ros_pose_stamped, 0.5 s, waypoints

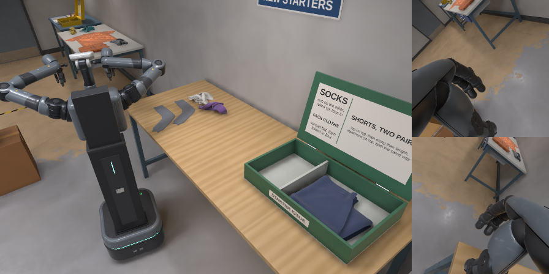R 522 -120 301, -1 1 -100, 100 -1 -1, 51, tips 16 13 123, 27 81 124, 6 81 124, -16 81 121. L 582 205 304, 0 0 -100, -100 -1 0, 51, tips 17 -13 124, 27 -80 124, 6 -81 125, -16 -81 121. Base. Camera -1602 -102 1076, 78 -27 -56, -36 -93 -6
right_pose: {position: {x: 0.5215, y: -0.1200, z: 0.3014}, orientation: {x: -0.710, y: -0.704, z: 0.002, w: 0.006}}
right_gripper: {position: 0.0514}
right_thumb: {thumb_x: 0.0164, thumb_y: 0.0127, thumb_z: 0.1230}
right_index: {index_x: 0.0266, index_y: 0.0808, index_z: 0.1244}
right_middle: {middle_x: 0.0056, middle_y: 0.0805, middle_z: 0.1242}
right_ring: {ring_x: -0.0156, ring_y: 0.0808, ring_z: 0.1206}
left_pose: {position: {x: 0.5819, y: 0.2047, z: 0.3045}, orientation: {x: -0.710, y: 0.704, z: 0.000, w: 0.001}}
left_gripper: {position: 0.0514}
left_thumb: {thumb_x: 0.0166, thumb_y: -0.0128, thumb_z: 0.1236}
left_index: {index_x: 0.0266, index_y: -0.0804, index_z: 0.1244}
left_middle: {middle_x: 0.0056, middle_y: -0.0809, middle_z: 0.1248}
left_ring: {ring_x: -0.0157, ring_y: -0.0811, ring_z: 0.1208}
base: {forward: 0.0000, left: 0.0000, turn_left: 0.000}

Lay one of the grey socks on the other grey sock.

right_pose: {position: {x: 0.5212, y: -0.1213, z: 0.3013}, orientation: {x: -0.710, y: -0.704, z: 0.001, w: 0.007}}
right_gripper: {position: 0.0515}
right_thumb: {thumb_x: 0.0165, thumb_y: 0.0133, thumb_z: 0.1230}
right_index: {index_x: 0.0264, index_y: 0.0804, index_z: 0.1245}
right_ring: {ring_x: -0.0155, ring_y: 0.0807, ring_z: 0.1206}
left_pose: {position: {x: 0.5817, y: 0.2034, z: 0.3042}, orientation: {x: -0.710, y: 0.704, z: 0.000, w: 0.001}}
left_thumb: {thumb_x: 0.0167, thumb_y: -0.0131, thumb_z: 0.1236}
left_index: {index_x: 0.0265, index_y: -0.0806, index_z: 0.1245}
left_middle: {middle_x: 0.0056, middle_y: -0.0804, middle_z: 0.1249}
left_ring: {ring_x: -0.0155, ring_y: -0.0806, ring_z: 0.1208}
base: {forward: -0.0006, left: 0.0001, turn_left: -0.246}
